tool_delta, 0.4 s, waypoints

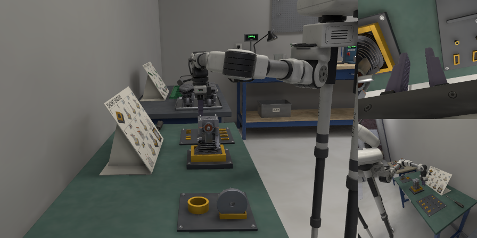R 80 309 1375, 0 100 0, 4 0 100, 24. Base. Camera 1290, -1 23 97, 100 4 0

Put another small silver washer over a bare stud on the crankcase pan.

R492639587499500500500 B500500500
